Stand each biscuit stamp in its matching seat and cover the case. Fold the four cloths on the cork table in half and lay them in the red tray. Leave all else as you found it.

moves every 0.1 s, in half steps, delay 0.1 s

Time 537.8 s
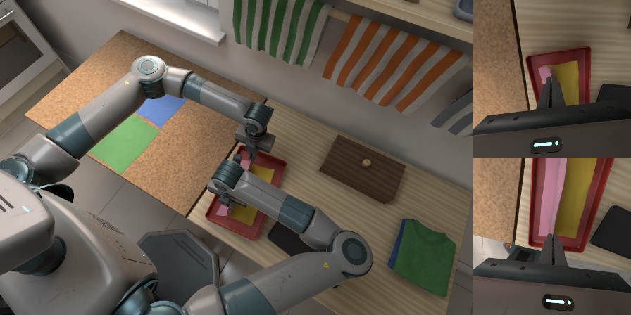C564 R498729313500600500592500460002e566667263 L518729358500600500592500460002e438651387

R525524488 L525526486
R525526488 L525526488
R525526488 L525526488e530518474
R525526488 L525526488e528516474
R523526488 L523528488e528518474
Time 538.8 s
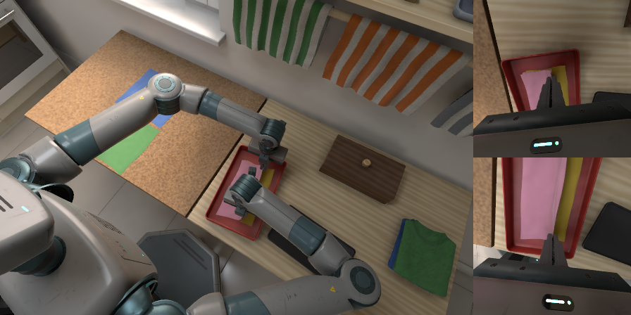C564 R509741308500600500592500460002e569672248 L529741353500600501592500460002e449658377

R521530489 L521530489
R521530489 L521530489
R519528489 L519530489
R515522493 L515524493
R510516495 L508516495
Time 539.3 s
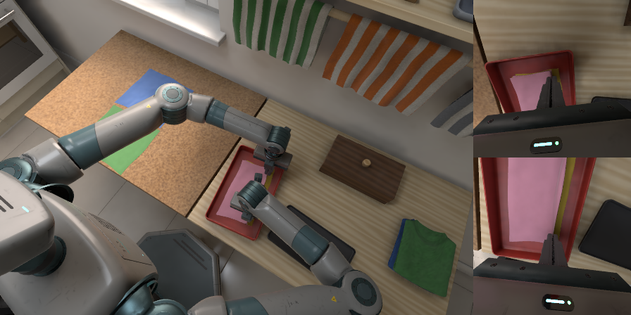C564 R514748305500600500592500460002e569675242 L534748351500600500592500460002e453663371

L504506498
hold
hold
hold
R498500500500500500522 L496500500500500500522
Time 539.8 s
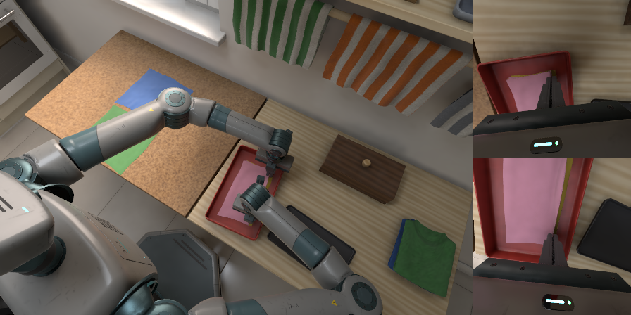C564 R516750305500600500592500460002e570676240 L536750350500600501592500460002e454665369

hold
hold
hold
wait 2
R498480498 L498480498
R498460498 L500462498
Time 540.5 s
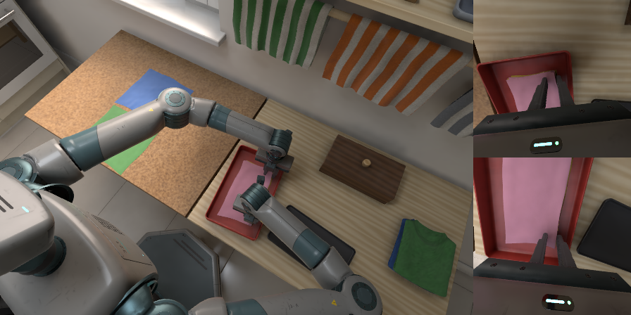C564 R516750305500600500592500460024e569676240 L536750350500600501592500460024e454665370

R500428498 L500432498
R494408500 L496414500e501448508
R473406508 L479408507
R447424516498502500500e495462566 L457418513498502500500
R418456526498504500500 L430448521498504502500
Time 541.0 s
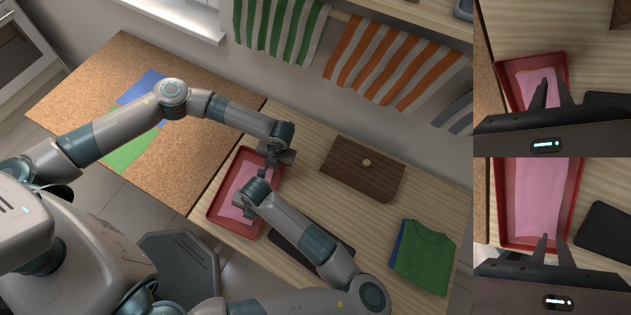C564 R514735305500600501591501460024e571669241 L535736350501600501592500460024e453657372

R401482533498506500526 L410478530498504502526
R391500536 L400498531500504502500
R389506534500506500500 L397506533500504500500e417498568
R389508534 L398506531500506500500e417498562
R389508534500506500500 L395506533498506502500e416500558
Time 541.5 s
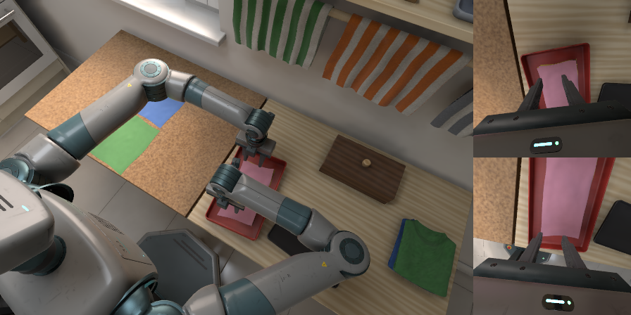C564 R493732312500600500590500456050e565669264 L516732356501600501590500457050e439653386

R389506536 L396506531498506502500e414504554
R387508536500506500500 L395510533e412504550
R389508536 L395510533500504502500
R389506534500506500500 L395506533500506502500
R389506534 L396508531
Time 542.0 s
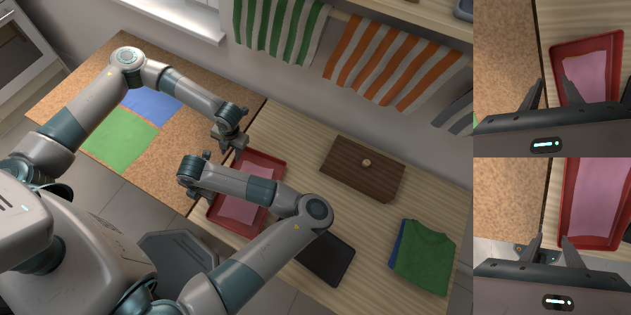C564 R470734320501600500588499453050e550674289 L494734364501600500589500454050e420652398

R389506534500504502500 L398508531500506502500
R391506536502504502500 L398508531
R391508534502506500500e410492578 L398506531500506502500e404498529
R391508534502506500500e410474578 L398506531e400496523
R391508534e407476572 L400506531500506500500e398496519
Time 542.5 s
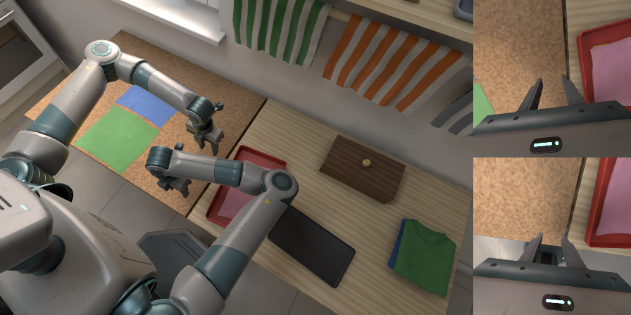C564 R447736328501600499586499449050e530677308 L472736371500600500586500450050e399653405

R391506534500504502500 L398508531
R395506533500504502500 L402508529498506502500
R416504526500504502500 L420506522
R441502518502504500500 L445502514
R469500508 L472500506
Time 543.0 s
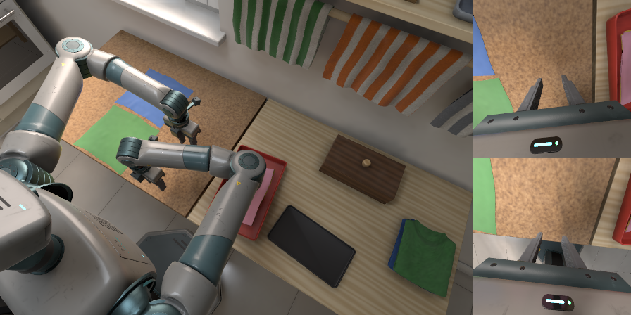C564 R425738335501600499585499447050e509675321 L452738377500600499585499447050e377653408

R488500501
hold
hold
hold
hold
hold
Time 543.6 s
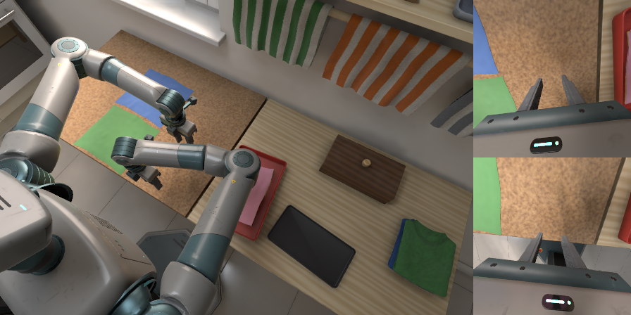C564 R423738336501600500584499446050e505675322 L450738378500600499585500447050e373653408

R502498496 L502498496
hold
hold
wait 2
B500503500
B499510500
